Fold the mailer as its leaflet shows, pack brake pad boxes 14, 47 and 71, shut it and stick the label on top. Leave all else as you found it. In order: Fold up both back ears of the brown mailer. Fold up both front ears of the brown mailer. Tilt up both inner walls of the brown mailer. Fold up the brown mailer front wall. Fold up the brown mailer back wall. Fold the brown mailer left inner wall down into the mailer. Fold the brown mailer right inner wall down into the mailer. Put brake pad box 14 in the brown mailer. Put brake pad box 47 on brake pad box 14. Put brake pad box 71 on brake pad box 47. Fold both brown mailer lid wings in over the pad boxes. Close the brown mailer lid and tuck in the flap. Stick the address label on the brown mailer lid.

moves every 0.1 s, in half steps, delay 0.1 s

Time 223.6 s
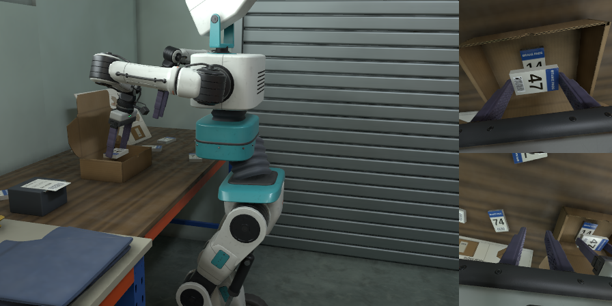C514 R425567683475597506478500402040e492507735 L392597635475597507475500403094e409512558

L500542500500500500514
L500524497
L500508500
hold
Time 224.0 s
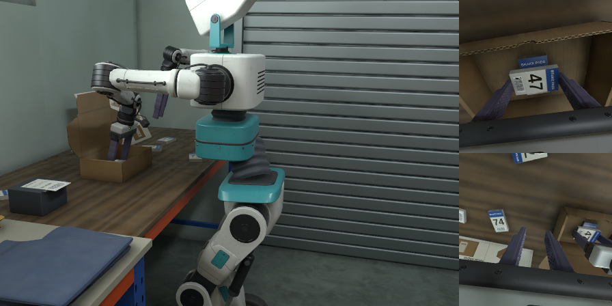C514 R425567683475597506478500402040e492507735 L392607635475597507475500403096e409518559

hold
hold
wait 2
R512506501500524500500 L500464500
R523512503500550500500 L501424498
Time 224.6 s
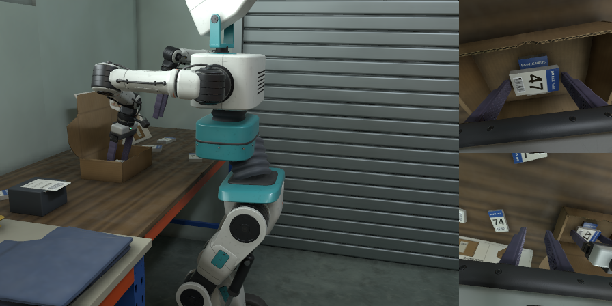C514 R425567683475597506475500403040e492507735 L392607635475597506475500403108e409518559

R532516501500566500500 L500398493
R536518502500574500500 L501394478500500500460
R538520503500578500500e474492491 L504412442500500500460
R539520502500580500540e473490489 L506438406498498499460
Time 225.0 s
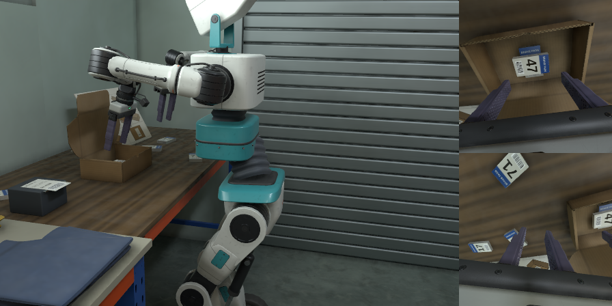C514 R433571683481597518431500428040e488506734 L392585631474596507475501403108e409507554

R537520501500580500540e474496491 L508458388
R537520501500580500540e476496489 L507470382
R539520502498582499540 L508476380498498499460
R539518502498580499540 L509478379498498499470e535490381
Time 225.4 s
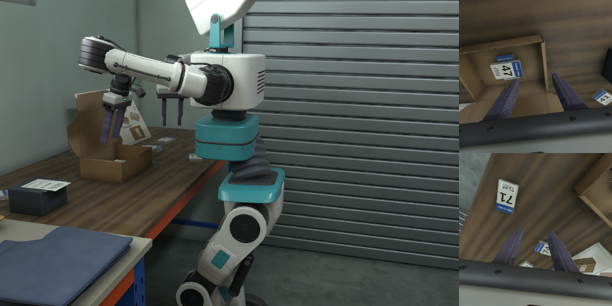C514 R441575683495597526402500481064e483505731 L394575607475596507476501403068e410500531

R538520503500580500540 L509478379e547494382
R536520502500580500540 L509478379498498499500e557504382
R536520502500580500540 L509480379e565512391
R539520502500580500540 L508480383
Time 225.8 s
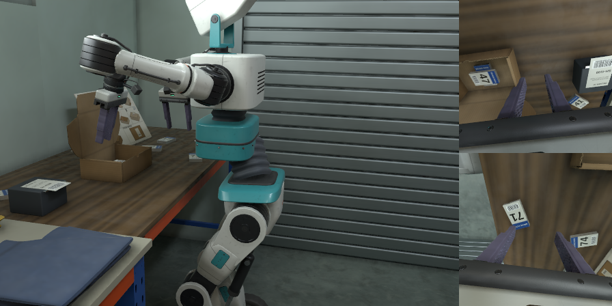C514 R449579684511597523409500542095e482506731 L396570580474596507477501403040e421499504

R539520502500580500500 L507484402498498499500
R536520502500580500500 L505490431
R536520502500578500500 L502496464
R536518502500576500500e549512515
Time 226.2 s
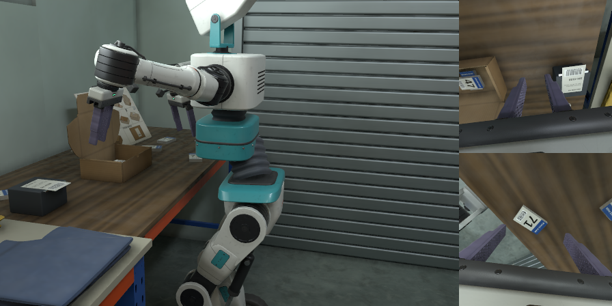C514 R458584684522597513450500587124e488510734 L397567561475596507477501403040e435504485

R530516503500562500500
R522512501500544500500
R510506500501522498500
R503500500500506500500
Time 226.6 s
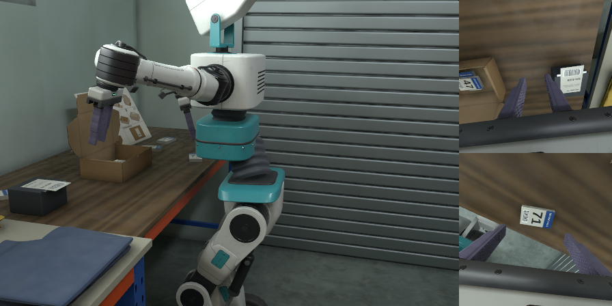C514 R464587685526597503490500599124e498513737 L397567561475597506477501403040e436504485

R500500500500500500500
hold
R500506500
R502532504
